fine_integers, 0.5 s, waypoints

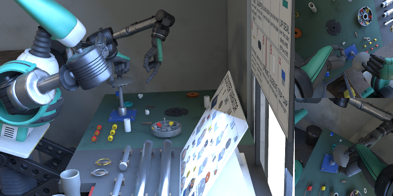R 358 117 153, 2 7 -100, 27 96 7, 23, tips 15 22 124, 15 76 125, 6 45 63, -10 42 56, -22 41 51. L 433 221 175, -85 -32 -43, -50 17 85, 0, tips 33 -78 95, 28 -110 121, 6 -40 64, -10 -38 59, -22 -38 55. Base. Camera 615 -1486 626, -9 94 -32, 100 7 -7
35772,11673,15256,4347,31002,1154,2300,1514,2249,12384,1534,7615,12518,636,4484,6313,-1009,4222,5618,-2172,4146,5122,43333,22080,17470,14717,-14399,-5521,0,3272,-7789,9477,2848,-11004,12133,556,-4021,6412,-992,-3786,5877,-2190,-3774,5469,0,0,0

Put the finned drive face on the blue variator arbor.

35662,11710,15310,4345,30995,1179,791,1632,4128,11894,1729,5673,12117,637,4491,6313,-1056,4178,5671,-2134,4145,5122,40752,19950,17605,16537,-8175,-6236,0,3271,-7782,9474,2841,-10987,12139,557,-4021,6444,-997,-3791,5871,-2165,-3779,5456,-1,-5,0
